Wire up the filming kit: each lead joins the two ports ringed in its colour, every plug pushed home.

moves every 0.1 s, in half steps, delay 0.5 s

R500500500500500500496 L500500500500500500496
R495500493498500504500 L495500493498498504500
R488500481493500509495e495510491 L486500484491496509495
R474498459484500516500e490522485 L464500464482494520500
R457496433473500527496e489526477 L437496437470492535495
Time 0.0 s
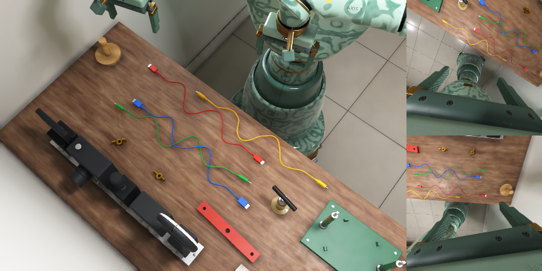C567 R450722420501600501408500539110e441679490 L541723392500600500408500540110e611664373

R442484405462494538500 L411484416460494550500
R435470382454484549496 L394466406453498563496
R438450368449474557500 L385444415450508569500
R447434363449466563496 L385424433450520571496
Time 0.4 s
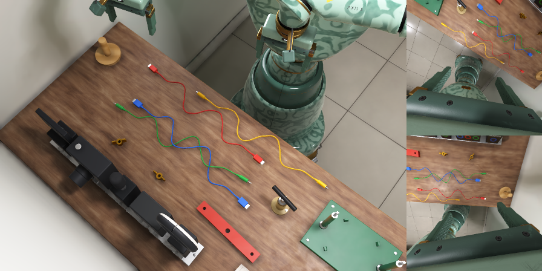C567 R448722417496600497408498539101e440680489 L539724389496600495407498538102e611664373

R466420367452456565500e500504468 L392412460450534567500
R491410368454448569495 L401404487447546564496
R518404375460442572500 L415406521443556556500
R543408386466438573496 L432418551443564546495
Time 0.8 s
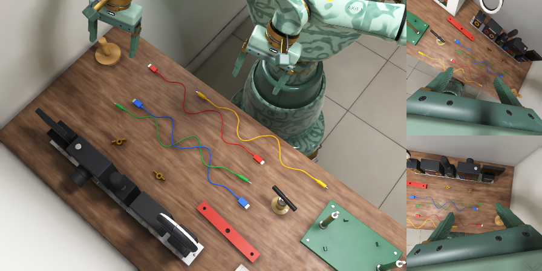C567 R436718396470590469408482535093e439684483 L520719372461586468412475539093e611668370

R570414399469434575500 L451438575440570536500
R597424410473432580496e503504472 L469460593437574525496
R619440425479428582500 L490490604434576517500
R633458440485428583495 L509516604431572508496
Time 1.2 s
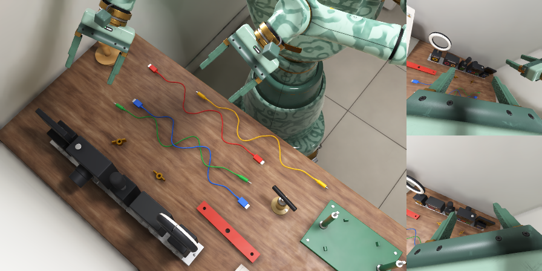C567 R431702368453555431416449516084e439685476 L498701366420545460442460571085e611677365

R642484457487428583500 L525544597430570500500
R648508472488428585496 L537566587428568494496
R646534490492430586500 L549586570427566488500
R642554506494428588496 L560600553427562484495e491420547
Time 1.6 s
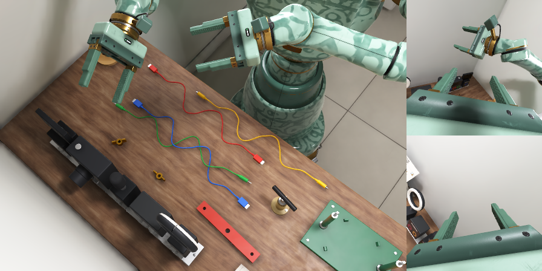C567 R447686347473518405451413497076e439687469 L488690382401515494493491599076e611687361

R631576521498428590500 L571608534428560482500e487436545
R613596531500430589496 L575614514430560480496
R590612538502432589500 L579614497430558478500
R569624548502432589495 L585612481430558476496
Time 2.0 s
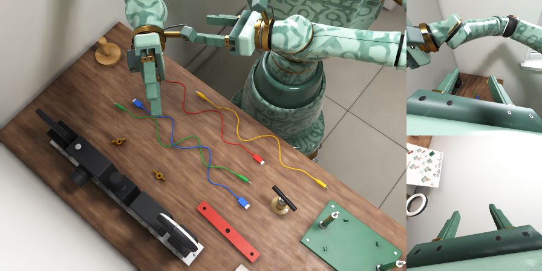C567 R476684339518506402511401496067e441685463 L494701400408523533540539583068e613676365

R542626553505432585500e543470458 L590604468434558475500
R522630557509432585496e533488459 L593598456437560471495
R496628556511436586500e525500460 L597588446441560469500
R472626555512436588496e521506460 L599578441445560466496
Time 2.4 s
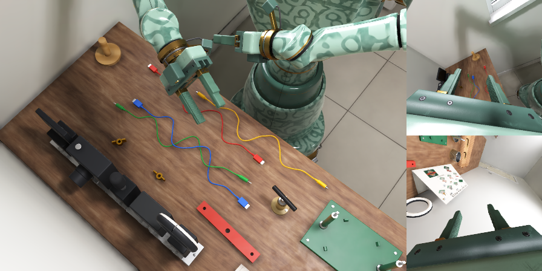C567 R501702344554528421565426518059e449671457 L508724406432555548572562531059e611663373

R448614551514436588500e521508460 L606564437452562464500e473490523
R431598545517440584495e521512460 L610552438460564459496e488506501
R417582539519442585500e521514460 L614540438469566456500e498518482
R408566532523446585496e521516460 L613528442477566453496e503522474
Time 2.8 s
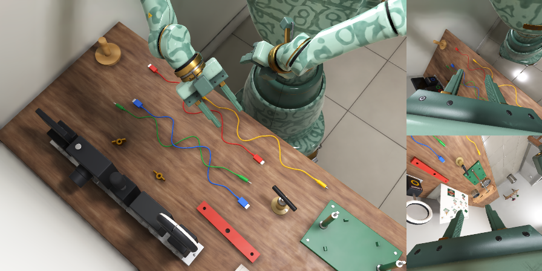C567 R509729356557566451579472554050e458665449 L526745399463585538582549471050e606656381

R403544525525450585500e527514457 L614514454487566450500e508528469
R403524519527456583496e533512457 L612504468498564447495e510534465
R416506513526464575500e535510460 L601494481510556451500e510532469
R432496511523472565496e532512465 L585488491517546456496e507528475
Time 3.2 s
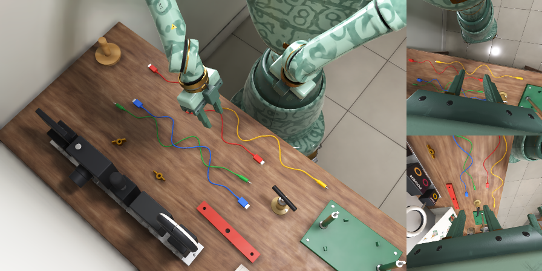C567 R497751366523595478553506585041e462667441 L548758386499599517566513426042e601654385

R455490507517482546500e525510475 L562486501518532466500e506524479
R475490505511490529500e518508482 L540488504513522475500e504520482
R488492503506496517500e511504489 L522492504508512487500e503514488
Le501508494
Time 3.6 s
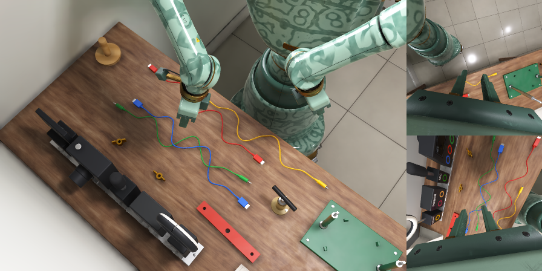C567 R476759371470595495513510599033e466671433 L570760378537593502526492404033e603659379

L504500502502500498500
hold
hold
L500498500 B501501496
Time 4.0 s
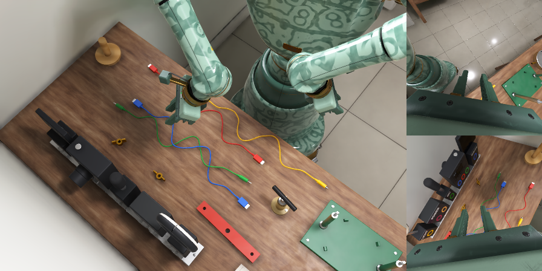C567 R468758372444583499500501600029e471673427 L582758377556583501504499400029e605664374

B504504487
B508507473
B512510459
B516513447
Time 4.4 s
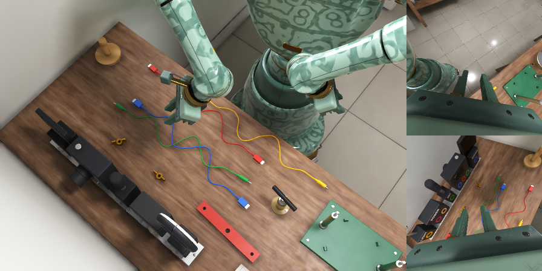C567 R467758372442582500500500600029e472673427 L582758377557582502503500400029e606665373

R500500500 B520516437
B522518430
B523518425
B525519421
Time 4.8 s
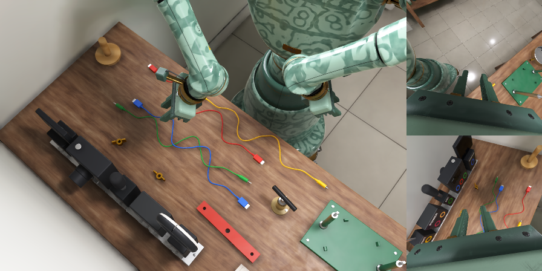C567 R463757375442582503505500600029e471673428 L579758374557582499498500400029e603665370

B525519422
B524518425
B522517430
B519515438
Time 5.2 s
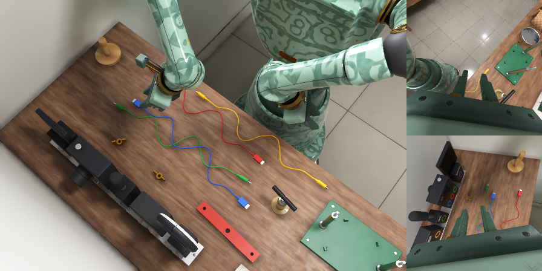C567 R450758386444582513523500597029e467673437 L563758365556582489480500402029e587665357

B515513448
B512510459
B508507472
B505504486
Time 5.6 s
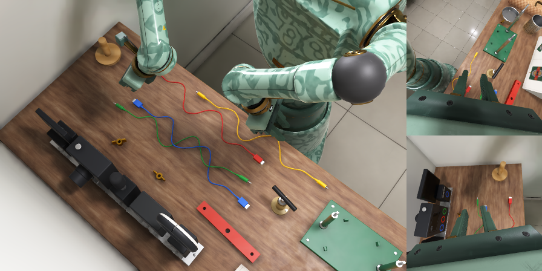C567 R436758404448582525544500590029e465673450 L541758357552582476458500409029e563665345

hold
hold
hold
hold
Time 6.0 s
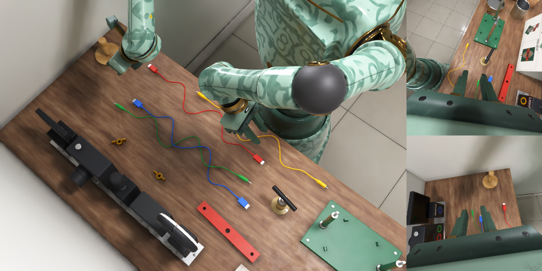C567 R430758417453582532557500582029e465673459 L527758356548582469446500416029e546665339

hold
R500502500 L500502500
R500512500e498510498 L500512500e497518492
R500528500e496524496 L500526500e496538483
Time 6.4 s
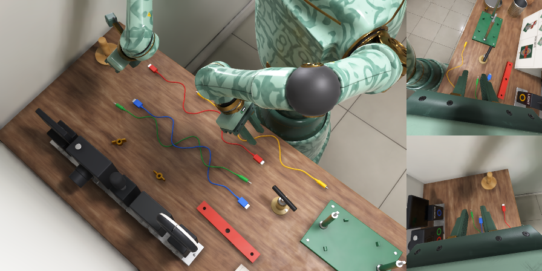C567 R430758418453582533558500582029e465673460 L526758355548582469445500417029e543665339

R500544500e492538495 L500542500e492554477
R500554500e489544493 L500554498500500498500e489562477
R500554500500500498500e489544493 L500554500e486562478
R502548500e491540495 L502546500e490554481
R500542500500500500500e490538497 L502542502e492550483
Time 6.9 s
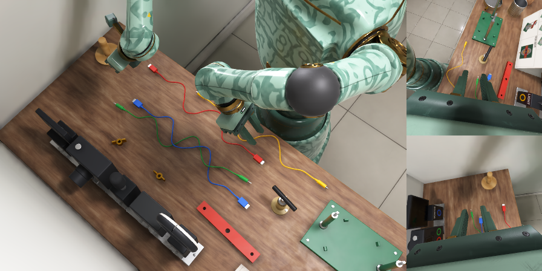C567 R430759418453582533558500582029e465673459 L526759355548582468445500417029e542666338

R500538500e490536497 L502540500e492548483
R502538502e490536497 L502540500e492548483
R502536500e490534499 L502538502e492548483
R502532502e492530499 L502532502e494546481
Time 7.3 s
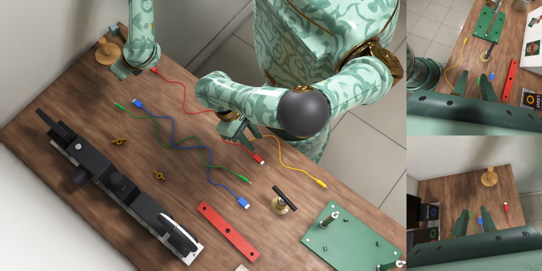C567 R429770418453582533558500582029e463682458 L526769355548582469444501417029e540679333

R502518500e498520502 L502518500500500502500e500536482
R504504500500500502500 Le503518488
R504496500
hold
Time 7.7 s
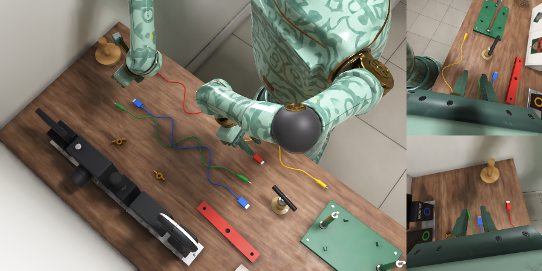C567 R429778417453582533558500582029e461690457 L526778355548582469445501417029e538689330

hold
hold
R491510491e490518497 L491508491
R482518480500500500497e481538490 L482518480
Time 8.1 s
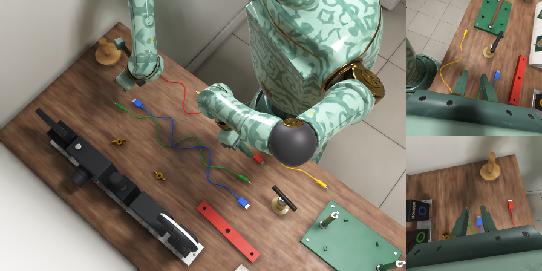C567 R430783418453582533558500582029e460694458 L526783355548582469444500417029e538696326

R472540467e470566485 L472540467
R466560460e466584478 L468560460
R472576467500500498500e475586473 L474574467498500500500
R480582478e478586481 L482580478
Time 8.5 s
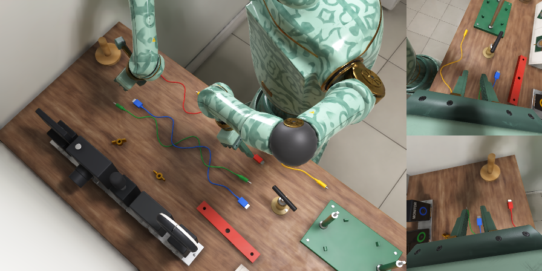C567 R430782418453582533558500582029e460694458 L526783355548582469445500417029e538696326

R489568487 L491566489e481558490
R494548495 L496546496e492550485
R498522496 L500522498e497528492
Le501512494
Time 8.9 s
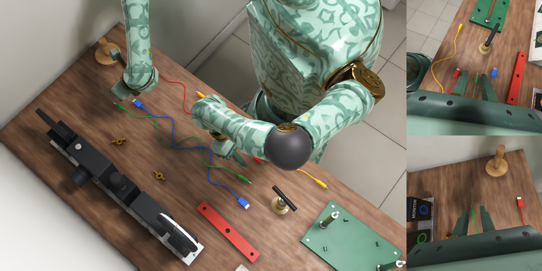C567 R424790411453582533558500581026e455706454 L521790349548582469445501417029e535701325

L502500502500500500500
hold
hold
hold
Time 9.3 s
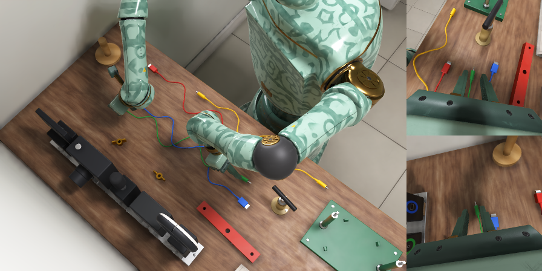C567 R421804408454582534558499581026e452719451 L518804346548582468445500417029e531713324

L500498500
hold
R500508504 L502508500
R497524510 L504524498
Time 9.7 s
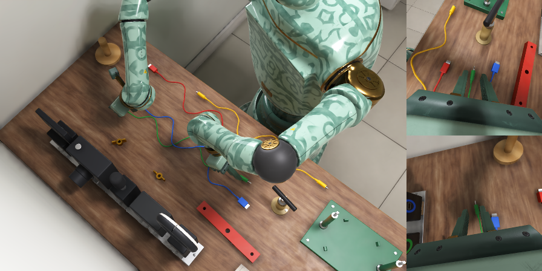C567 R421805408454582533558500582026e452720450 L518805346548582468445500417029e531714323

R492538513500498500500 L506536499
R493546511 L504540498
R497542508 L504538500e497536494
R500534504 L502532500e499538492
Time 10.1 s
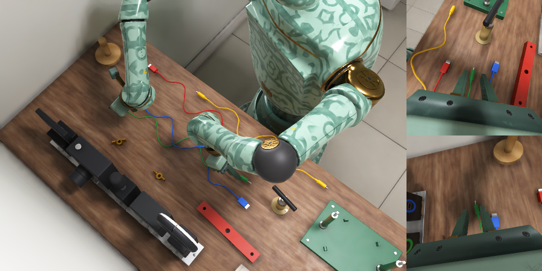C567 R421805408454582533558500582026e452720450 L518805346548582468445500417029e531714323

R502522502 L502520500e501524494
Le503512494
hold
hold
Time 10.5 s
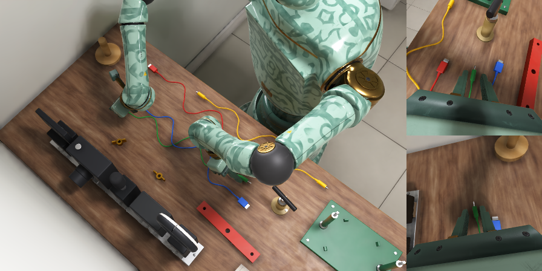C567 R420812410454582533557499582026e451725451 L519811345548582468445500417029e530719323

hold
R500500500500500500474 L500500500500502500471
hold
L500500500500500500500
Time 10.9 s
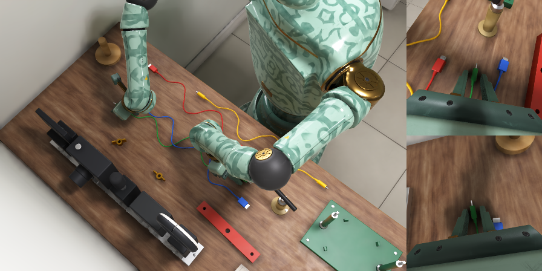C567 R420817410453582533557499582026e451728450 L519816345548582468445500417029e530724322

hold
hold
hold
R502482500 L500478502500502500500
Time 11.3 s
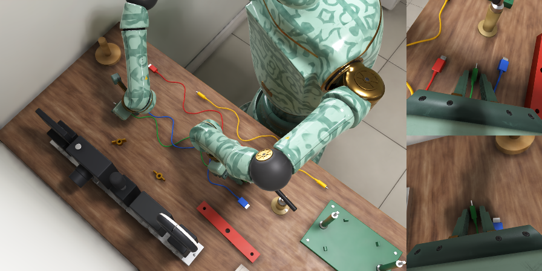C567 R420817410453582533557500582012e451728450 L519816345548582468444500417011e530724322

R502466498500498500500 L496458502500504500500
R500456498500490500500 L488446503500514500500
R500456496500482500500 L482446502500524500500
R499460494500474500500 L473444503500532500500
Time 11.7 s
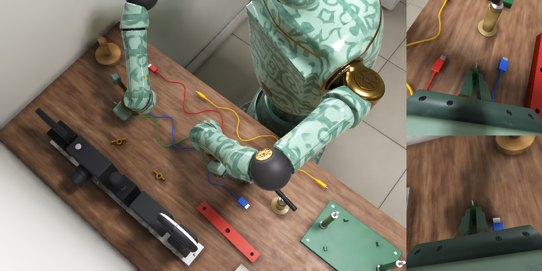C567 R420817410453582533557500582010e451728450 L519816345548582468444500417011e530725322

R499464490500470500500 L468446502500536500500
R499464490500468500500 L465450504500540500500
R499464490500466502500 L463454506500540500500
R501464490500466502500 L457458507500540500500
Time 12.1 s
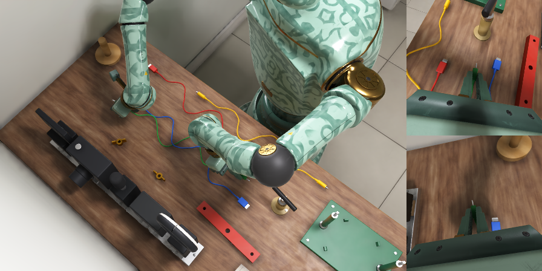C567 R420811410452582531553500585010e451724451 L517808346546582465439500421011e530719322

R501466488500466500500 L453464507500538500500
R501466488500466500500 L451474509498538500500
R502466486500466500500 L447482508500540500500
R502470486500466500500 L442488512500540500500
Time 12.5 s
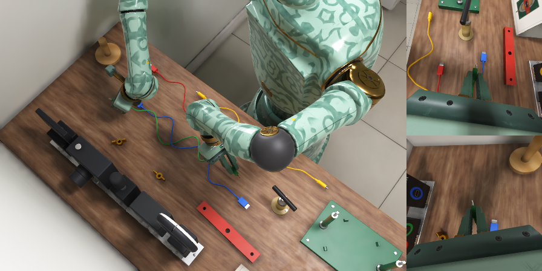C567 R420803408447582519533500594010e451717456 L510797346535582454420500440011e529709328

R502474482500466500500 L438492513500540502500
R502478478500466500500 L438496513500540502500
R503480474500466500500 L436498513500540500500
R505486472500466500500 L436500513500538500500
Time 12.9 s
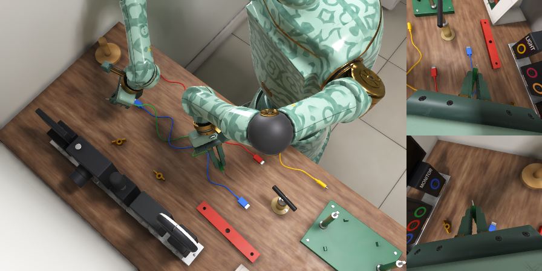C567 R420796405443582505509500600010e451712462 L500791348521581446406501465011e528702334

R506490468500464502500 L436500515500540502500
R506492466500464502500 L436500515502540502500
R506496464500466500500 L436498515502540500500
R506500460500466500500 L436500515500540500500
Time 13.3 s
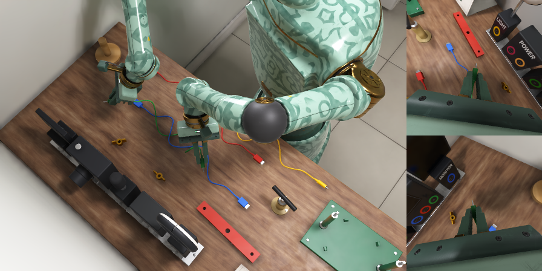C567 R420791401444582491484500599010e451708467 L487789350504582442400501493011e525700340

R503508458500466500500 L436500515500540502500
R497520455500466500500 L434508511500540502500
R487532450498466500500 L431518502500538500500
R478548447498468502500 L429540484500536500500
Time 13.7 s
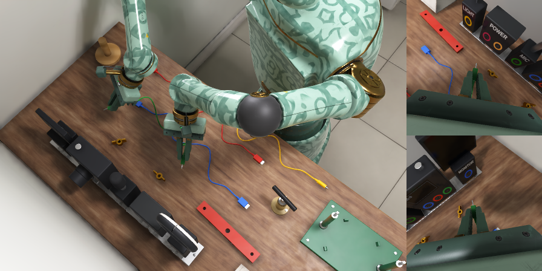C567 R421790394448582477460500591010e451708470 L474790353488582444402500522011e523701344

R471556451500474502500 L431556468502530500500
R476550461500482500500 L449556466502520500500
R483536474500488500500 L469542472500512502500e494548481
R491516489 L488520485e498530486
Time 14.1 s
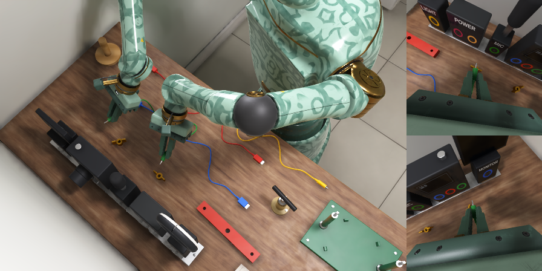C567 R421793385455583465438500579010e450711468 L460791356472581449413500549010e521703346

R498504498 L499506494e501514490
Le500502498
hold
hold
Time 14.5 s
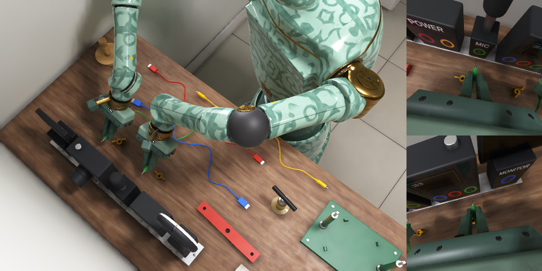C567 R416803376462583458426500567010e448721462 L447801350464582456423501564010e518714343

R500498500
hold
hold
hold
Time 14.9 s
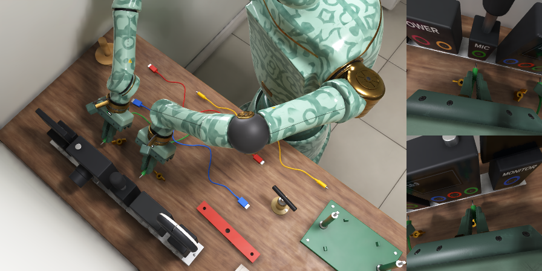C567 R415805375462582458425500566010e448723460 L446803349462581456424500565010e518718341

R494500495 L495500493500502500500
R487502490498498502500 L487502489500504500500
R485500486 L486502484
R489498487 L487500487
R491498489 L491496489
R491498489 L493498489
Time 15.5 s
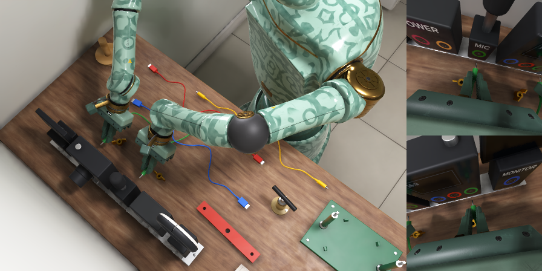C567 R415805375462582458425500566010e448723460 L446803349462581456424500565010e518718341

R489498489 L489498487
R489498487 L489498487e501514492
R489498487 L487498487e501518490
R486498484498500502500 L486500484498500502500e501522490
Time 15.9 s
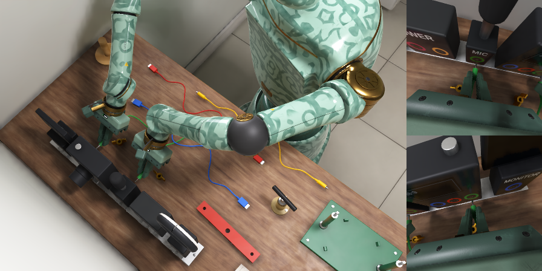C567 R412805372462582457424500565010e449725458 L443803346462582457425500566010e518719341

R482498482496500504500 L484500480498500504500e501514494
R482498482 L482502480495500506500
R482498482495500506500
hold
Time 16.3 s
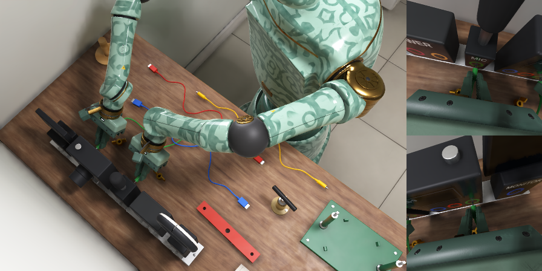C567 R410805370463582457424500566010e449727455 L441803344462582457425500566011e518721340

hold
R482498482 L482500480
R480498480493500505500 L480500478
R478500477493500507500 L479502475
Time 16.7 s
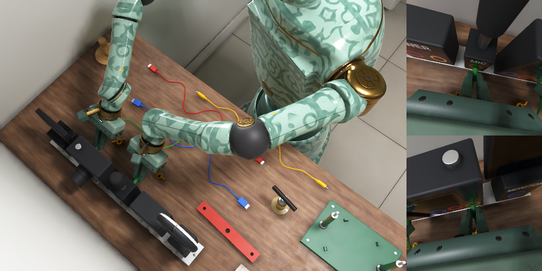C567 R409805369463582457424500566010e450728454 L440803343462581456425500566010e518724339

R478500477493500507500 L480502478495502506500
L480502478
hold
hold
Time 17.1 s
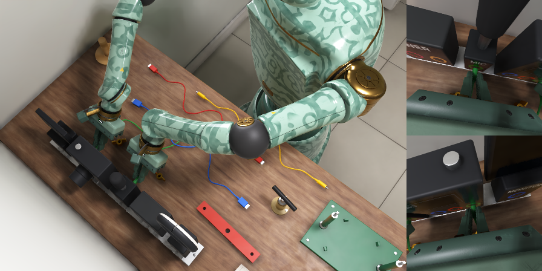C567 R409805368462582456425500566010e450728453 L440803342462581456425501566010e518724339

R484498484496500504500 L486500484498500504500
R491498491498500502500 L491500491500500502500
R496498498500500500500 L496500496
R502498502502500498500 L502500500500500500500
L502500500500500500500
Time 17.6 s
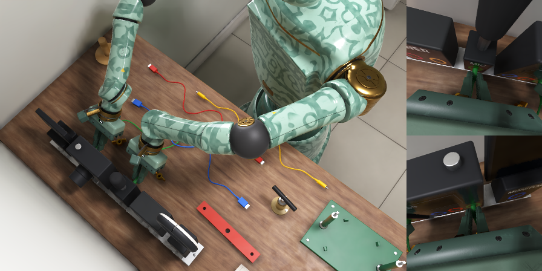C567 R409805368461581456425500566010e450729453 L440803342462581456425501566010e518724339

R502500500 L502500500
hold
hold
hold
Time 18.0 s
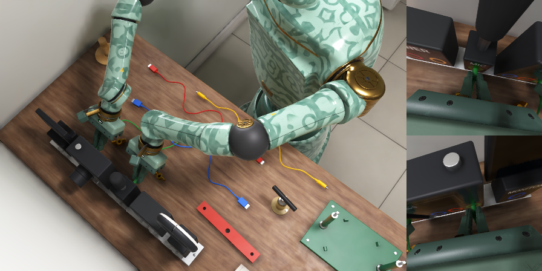C567 R409805368462581456425500566010e449728454 L440803342462581456425500566010e518723339

R502500502500500500513 L502500502500500500512
hold
hold
L502498500
